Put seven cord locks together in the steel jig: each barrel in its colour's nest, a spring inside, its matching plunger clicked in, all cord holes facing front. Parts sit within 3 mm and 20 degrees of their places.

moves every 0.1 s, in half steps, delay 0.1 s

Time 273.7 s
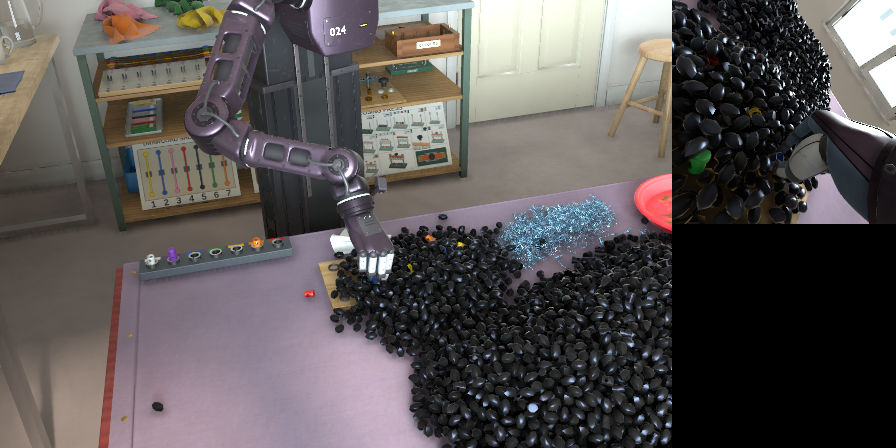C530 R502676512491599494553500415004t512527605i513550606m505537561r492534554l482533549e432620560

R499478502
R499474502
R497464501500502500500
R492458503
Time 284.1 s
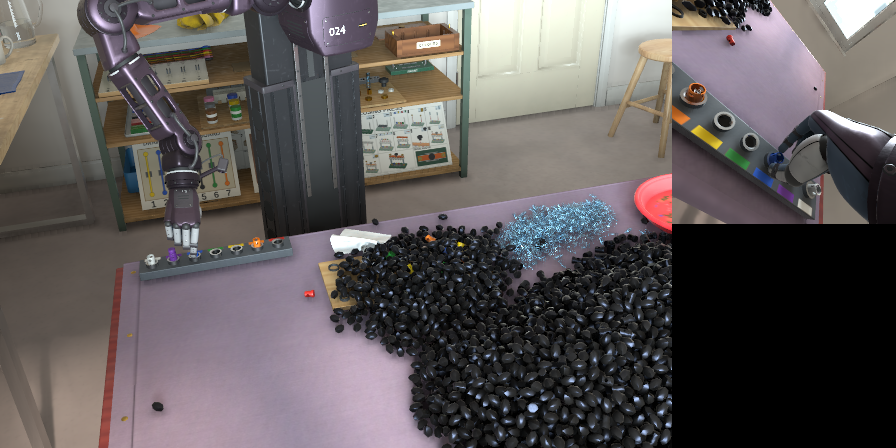C530 R417674541491600499517500401009t512524604i513554605m506537562r492534555l482533549e391569573

hold
hold
hold
hold
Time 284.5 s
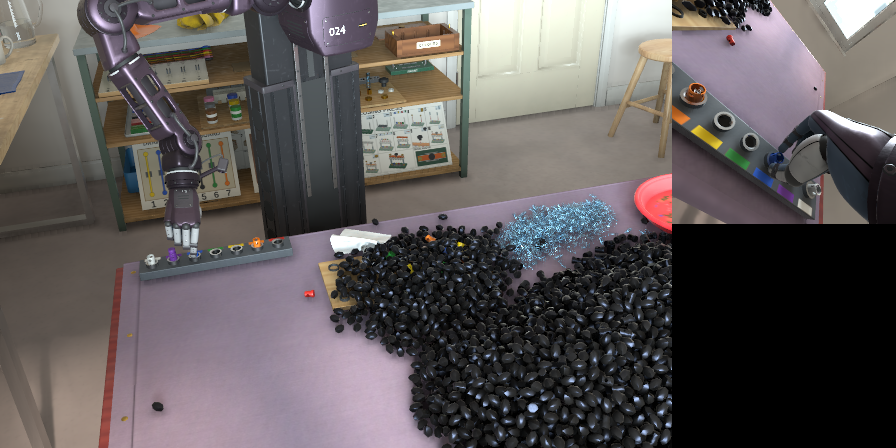C530 R417674541491600499517500401009t512524604i513554605m506537562r492534555l482533549e391569573

hold
hold
hold
hold
hold
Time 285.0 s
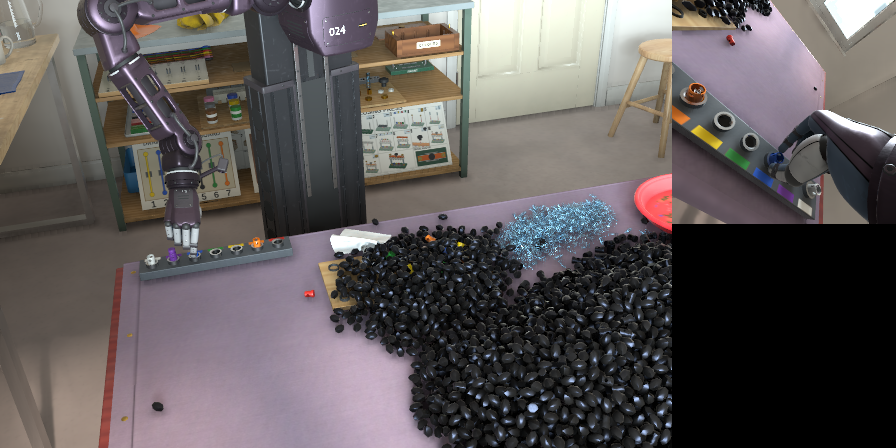C530 R417674541491600499517500401009t512524604i513554605m506537562r492534555l482533549e391569573

hold
hold
hold
hold
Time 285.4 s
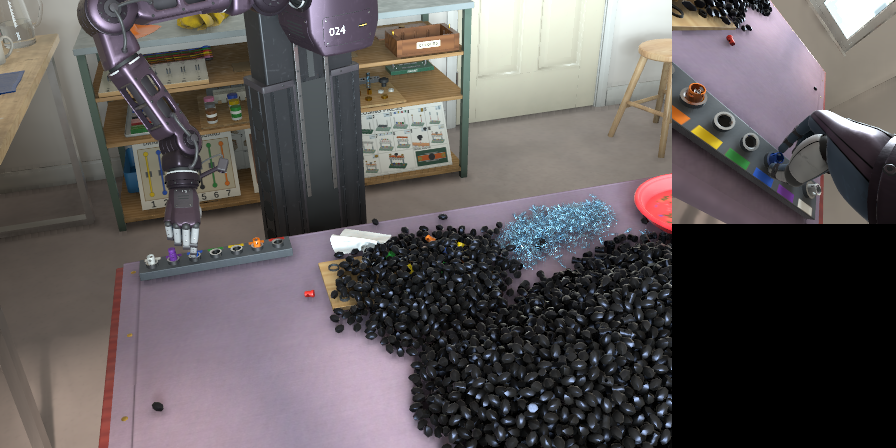C530 R417674541491600499517500401009t512524604i513554605m506537562r492534555l482533549e391569573

hold
hold
hold
hold
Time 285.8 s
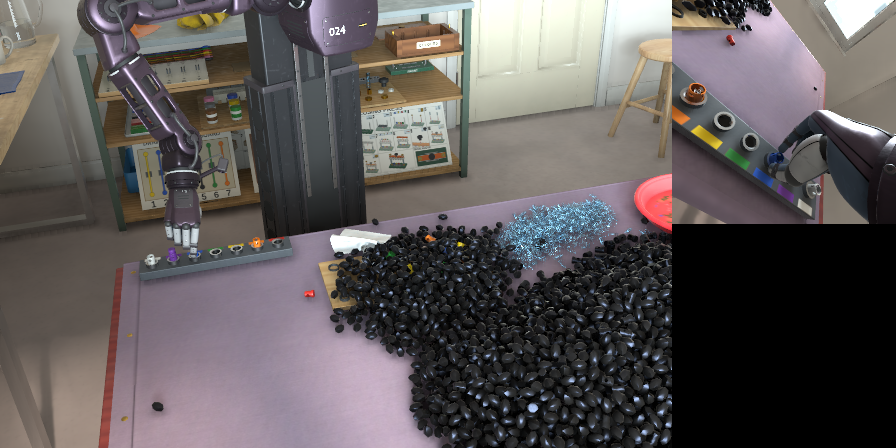C530 R417674541491600499517500401009t512524604i513554605m506537562r492534555l482533549e391569573

hold
hold
R503492499
R503484499
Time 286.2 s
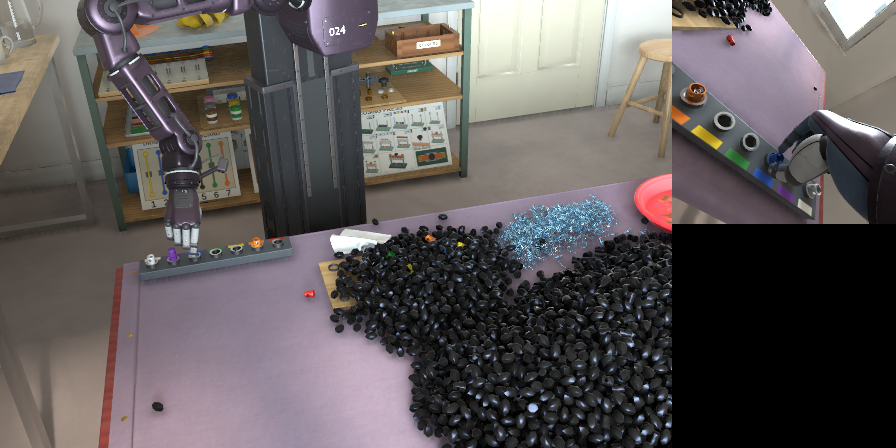C530 R417674541491600499516500401009t512524604i513554605m506537562r492534555l482533549e391569573

R502476501
R502470501i500501500
R510462498499492502500t500501500i500499500m500499499
R521456496499482502500t500499500i500501500m500499500
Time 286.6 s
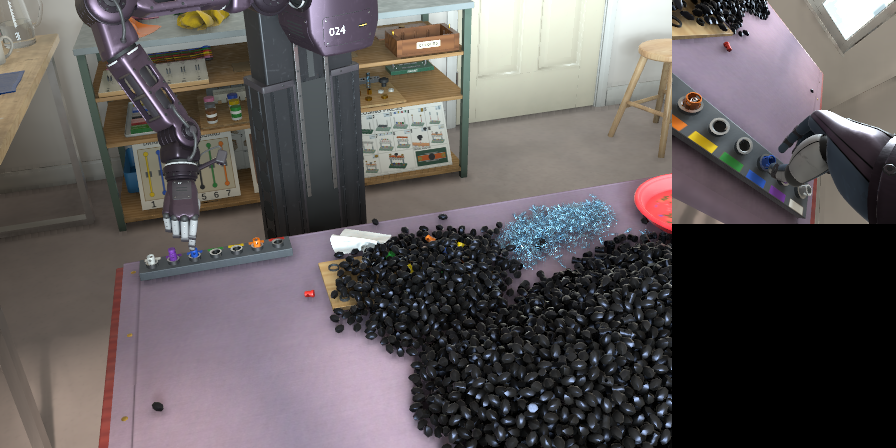C530 R418668541491600498518500402009t512524604i513554605m506537562r492534555l482533550e391563573

R540466493497472501500t500501500i500499500m500500499
R555480489496466500500r500500499l500500499
R563490485495462502500m500500498
R563496485495460502500t500501500
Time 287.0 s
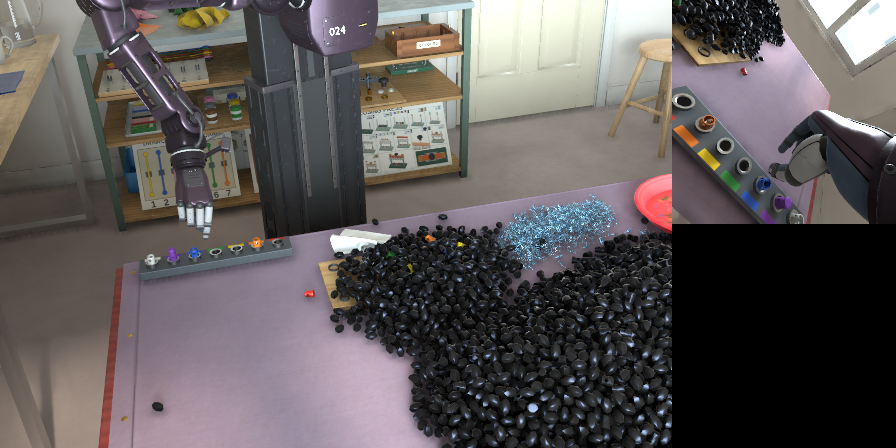C530 R427663538490599494539498408008t513525604i513553605m506537561r492534554l482533549e392560573

R564498488496460500500t500501500m500500501r500500501l500500501
R564500488494460499500t500501500m500500501r500501500
R565500486494462499500t500501500m499500500l501500500
R565500486493462501500t500499500i500502500m500500501r500500501l500500501
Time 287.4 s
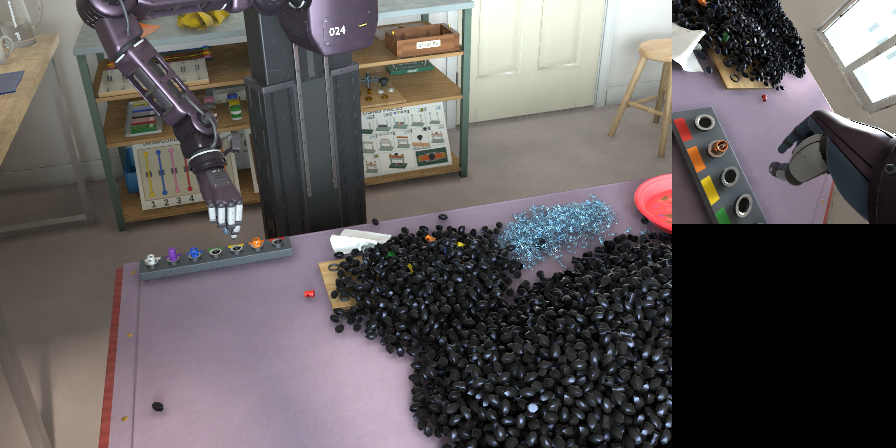C530 R441663535493599487566495425006t513526604i513553605m505537561r492534554l482533549e392566572

R565500486495460502500i500500501m500500501
R565500486495460502500l500500501
R565500486496460500500
R563500485496462500500
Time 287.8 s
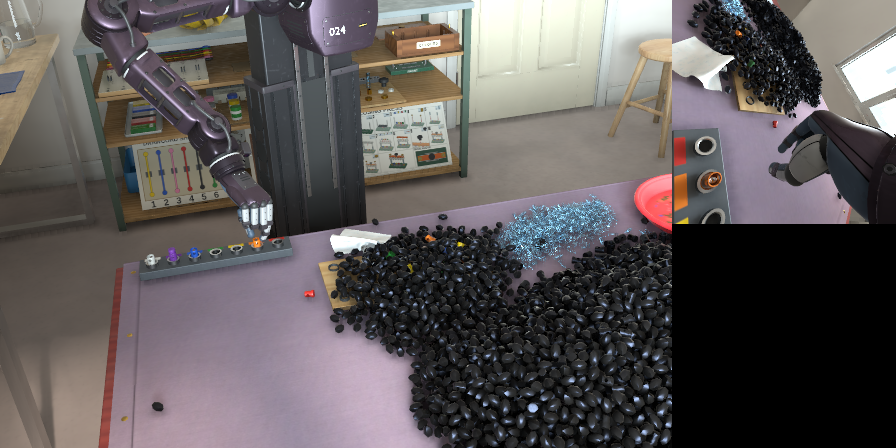C530 R453663532495598483582494443008t513525604i513553606m505537562r492534556l482533550e392573571

R563500485493462501500
R563500485493460501500
R563498485493460501500
R565498486495460502500
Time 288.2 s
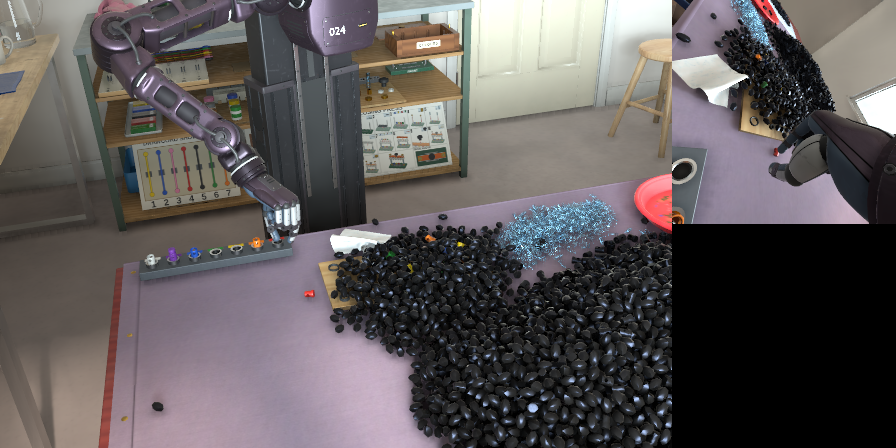C530 R465663529500598478594493467008t513525604i513553606m505537562r492534556l482533550e394585571

R565500486495460502500
R565500486495460502500
R562500487493458501500
R562500487493458501500
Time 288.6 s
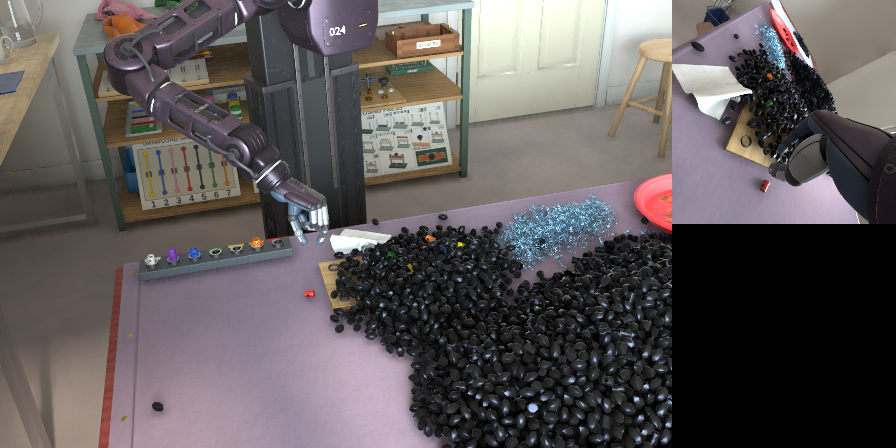C530 R478663526505597475600493495008t513525604i513553606m505537562r492534556l482533550e400594566

R562500487495460502500
R564500488495460502500
R564498488496460500500
R564498488494460499500
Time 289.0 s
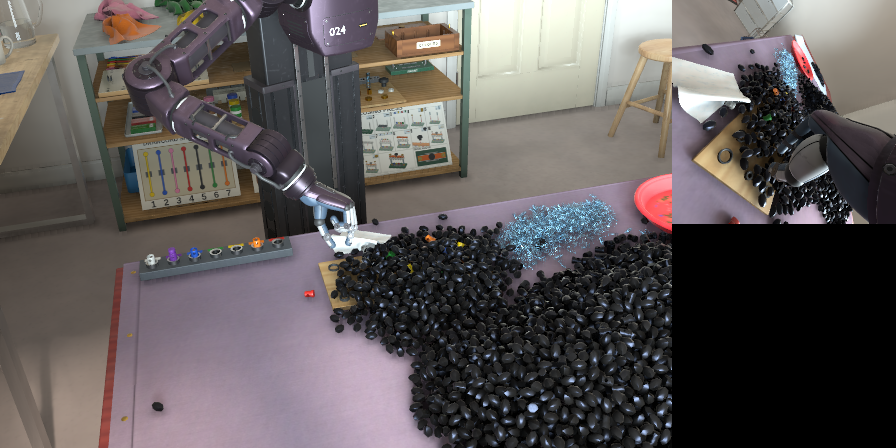C530 R491663523512596474597494523008t513525604i513553606m505537562r492534556l482533550e411602560

R563498485493462501500
R563500485493462501500
R563500485495462502500
R562502487495460502500
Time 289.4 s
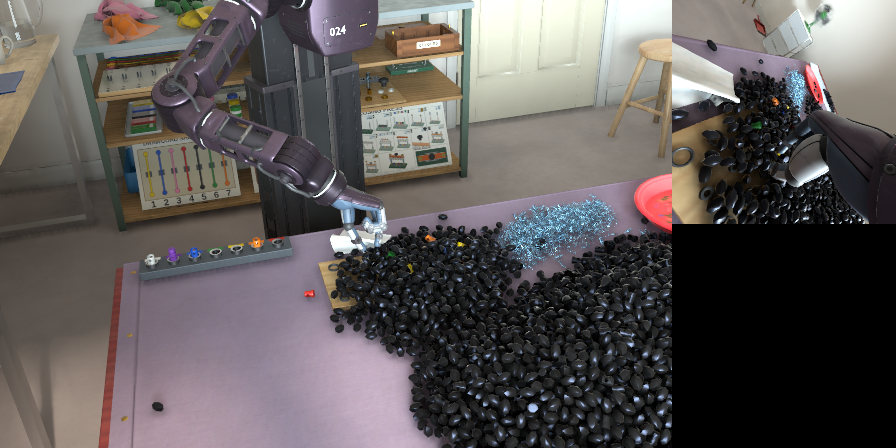C530 R504663520518595475587496549008t513525604i513553606m505537562r492534556l482533550e425608555

R560504486495462502500
R557508487493464501500
R543516492495472502500
R526520496497480501500
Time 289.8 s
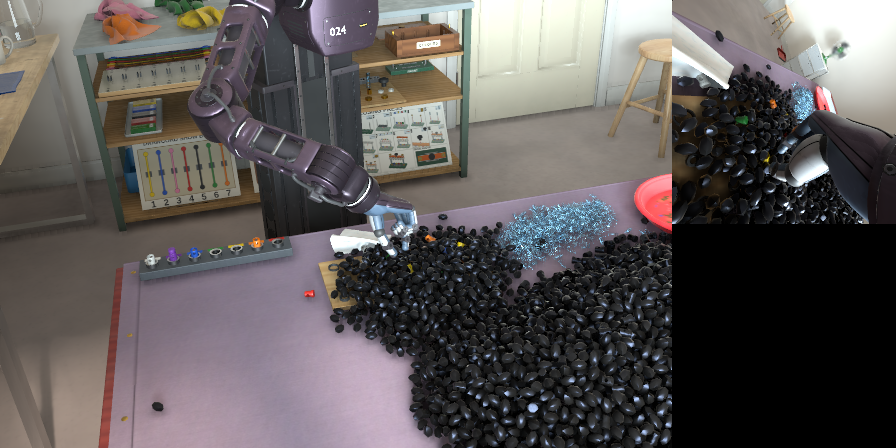C530 R515665517524594477572499569008t513525604i513553606m505537562r492534556l482533550e440610551

R511516500
hold
R501500503
hold
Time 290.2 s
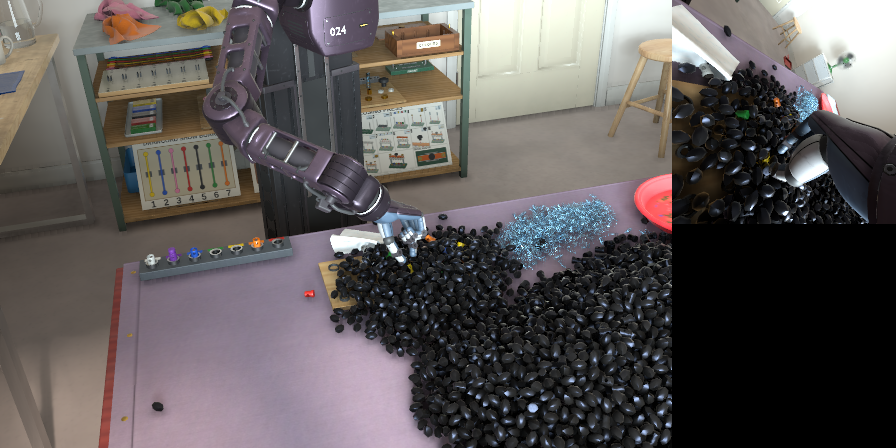C530 R516667517525594477569499572008t513525604i513553606m505537562r492534556l482533550e443611551

hold
hold
hold
R499498502
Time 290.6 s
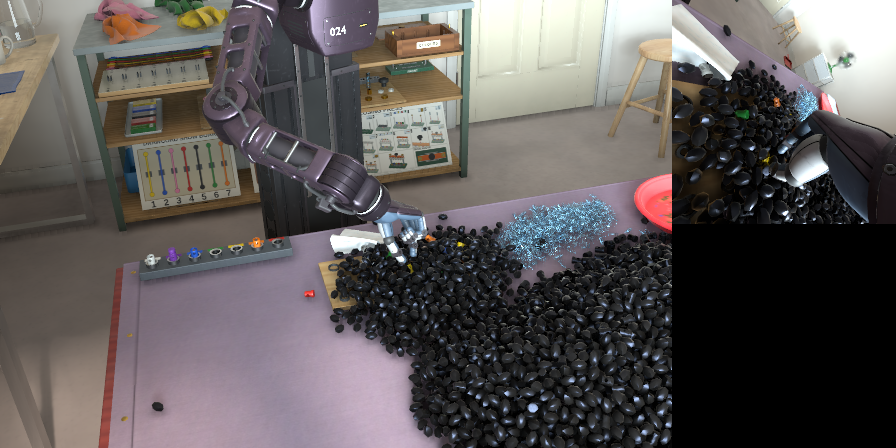C530 R516667517524594477569499572008t513525604i513553606m505537562r492534556l482533550e443611551

hold
hold
hold
hold
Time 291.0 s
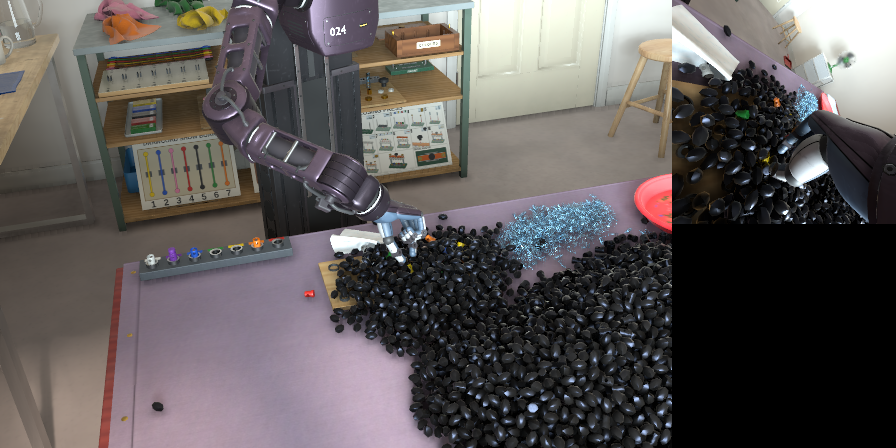C530 R516667516524594477569499572008t513525604i513553606m505537562r492534556l482533550e443611551

hold
hold
hold
hold
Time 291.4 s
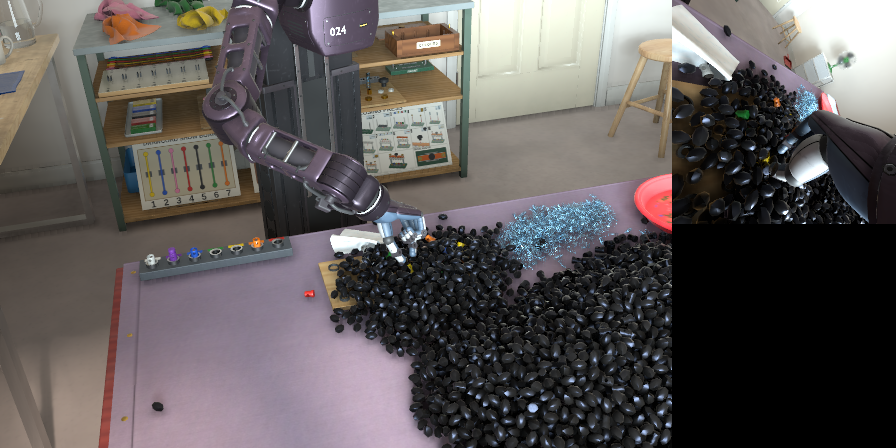C530 R516667517524594477569499572008t513525604i513553606m505537562r492534556l482533550e443611551

hold
hold
hold
hold
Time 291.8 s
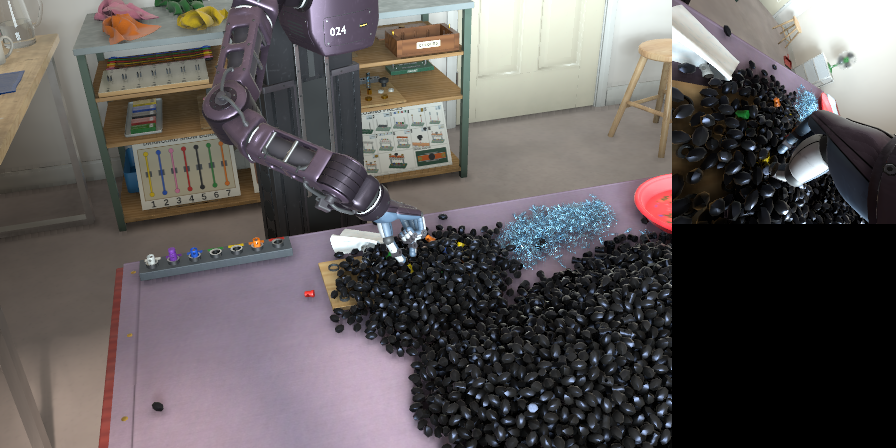C530 R516667517524594477569499572008t513525604i513553606m505537562r492534556l482533550e443611551

hold
hold
R501500503
R500506504500496500500
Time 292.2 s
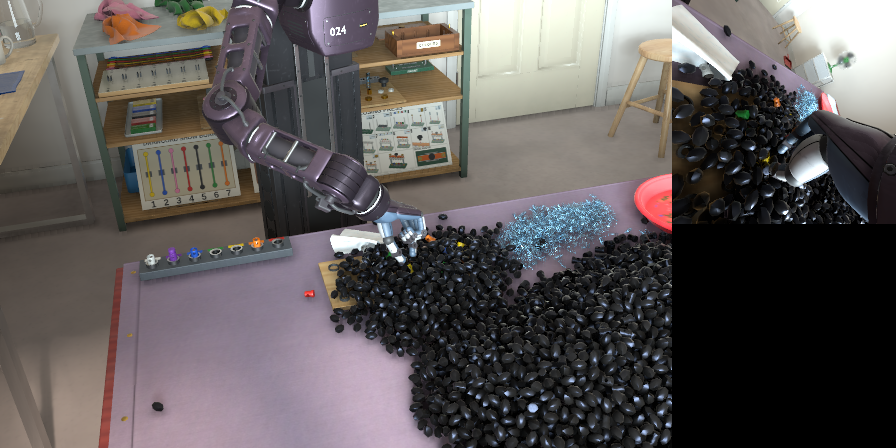C530 R516667517524594477569499572008t513525604i513553606m505537562r492534556l482533550e443611551

R501512507501494498500
R501516507503492499500
R502516505503492499500
R503514503
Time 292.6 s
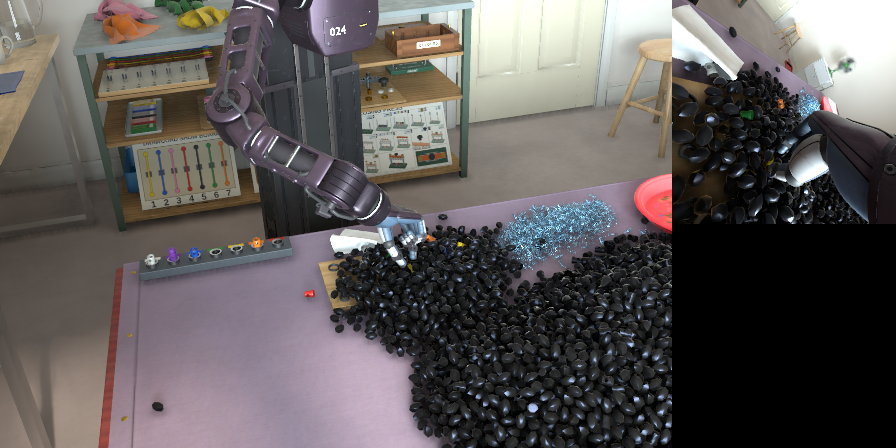C530 R516670517526594480566498575008t513525604i513553606m505537562r492534556l482533550e446613551

R501510503
R499508502
R499508502500500500500
R501510503i500500499
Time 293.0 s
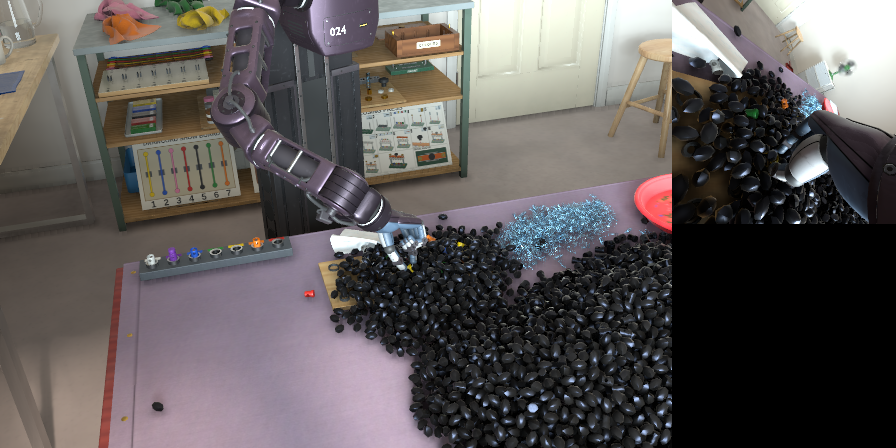C530 R516672517527594480565497576008t513525604i513553606m505537562r492534556l482533550e447613551

R501508503
hold
R502502501
hold
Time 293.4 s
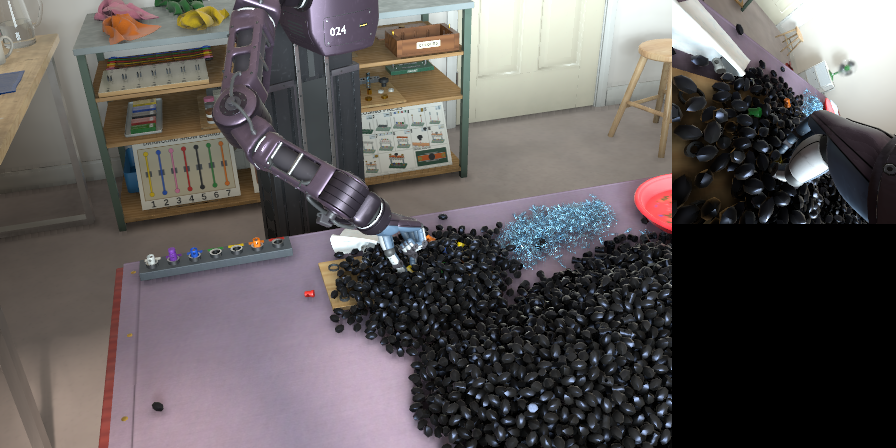C530 R516673518527594480565497576008t513525604i513553605m505537562r492534556l482533550e447614552

Ri499501500
hold
hold
Ri499500501
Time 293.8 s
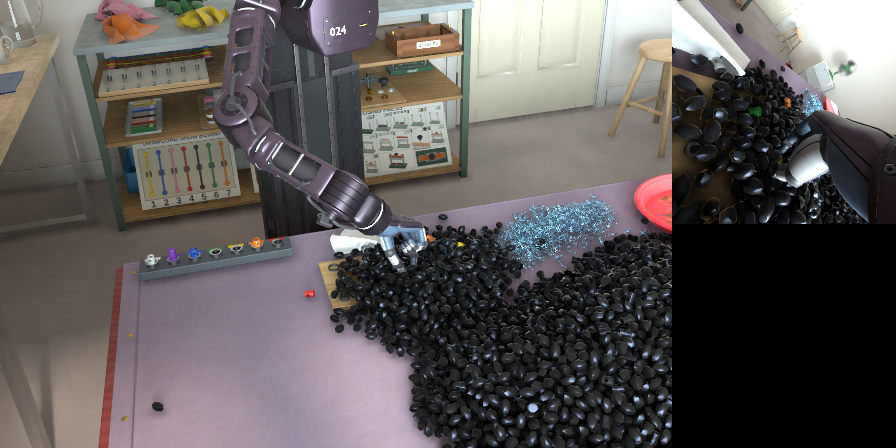C530 R516674518527594480565497576008t513525604i513554605m505537562r492534556l482533550e448614552

hold
hold
hold
Ri500499500
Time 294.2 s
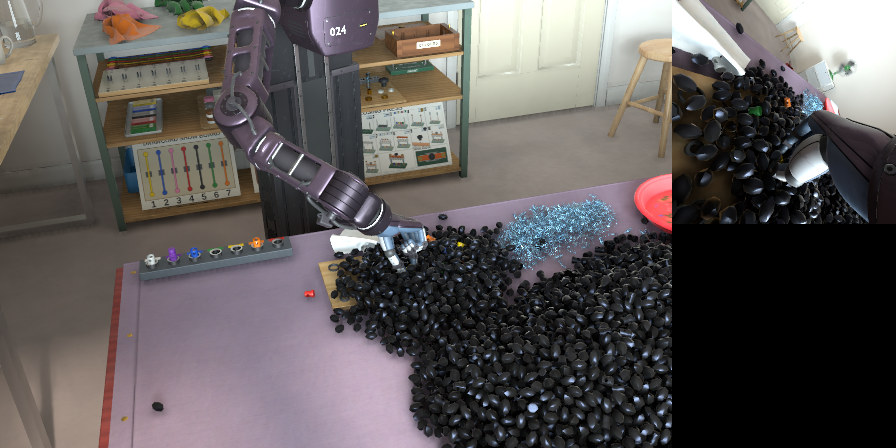C530 R516674517527594480565497576008t513525604i513554606m505537562r492534556l482533550e448614552

hold
hold
Ri500500499
hold
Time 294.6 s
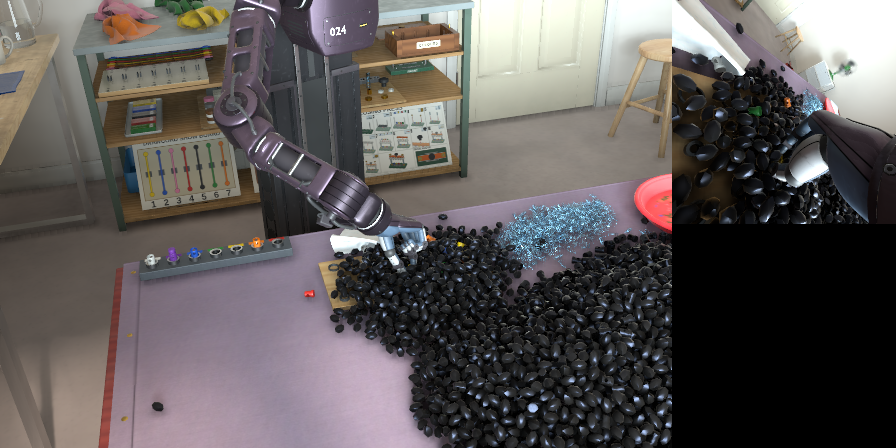C530 R517674517527594480565497576007t513525604i513553606m505537562r492534556l482533550e448614552

hold
hold
hold
hold
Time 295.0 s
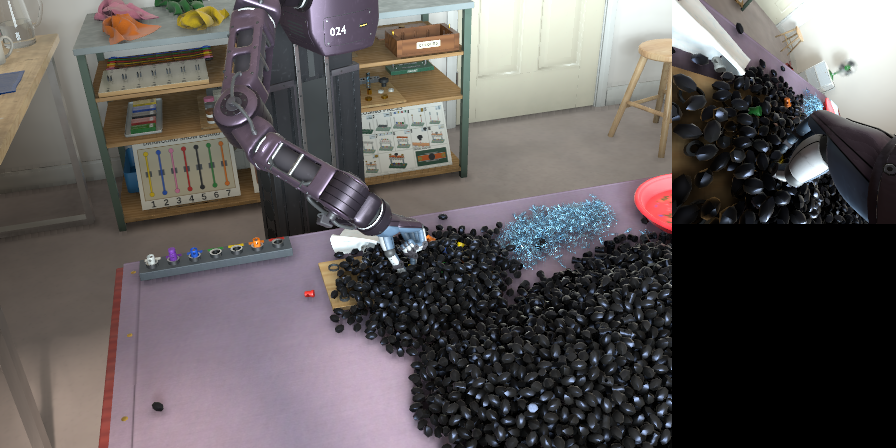C530 R517674517527594480565497576007t513525604i513553605m505537562r492534556l482533550e448614552

Ri499501500
hold
Ri499501501
hold
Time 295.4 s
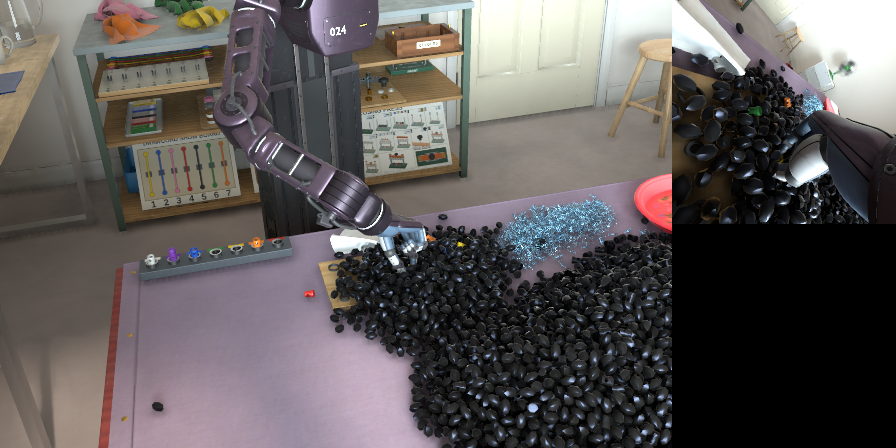C530 R517674517527594480565497576008t513525604i513553605m505537562r492534556l482533550e448614552

hold
hold
hold
hold
